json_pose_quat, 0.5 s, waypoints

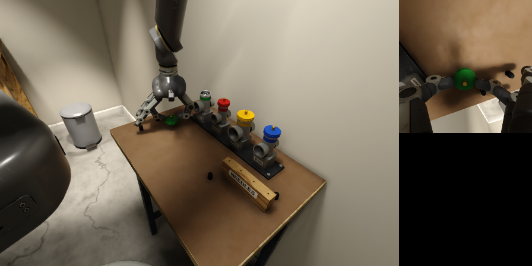R 569 163 42, -1 2 -100, -69 72 2, 41, tips 0 -35 158, 30 117 163, 0 29 160, -30 118 162. Camera 118 -279 458, 65 45 -61, 58 -81 3
{"arm": {"position": [0.569, 0.163, 0.042], "rotation": [0.000, 0.373, -0.928, -0.008], "gripper": 0.041, "thumb": [0.000, -0.035, 0.158], "index": [0.030, 0.117, 0.163], "middle": [0.000, 0.029, 0.160], "ring": [-0.030, 0.118, 0.162]}}

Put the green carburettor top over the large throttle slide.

{"arm": {"position": [0.626, 0.130, 0.140], "rotation": [0.002, 0.373, -0.928, -0.005], "gripper": 0.026, "thumb": [0.000, -0.027, 0.155], "index": [0.030, 0.103, 0.172], "middle": [0.000, 0.017, 0.156], "ring": [-0.030, 0.107, 0.171]}}
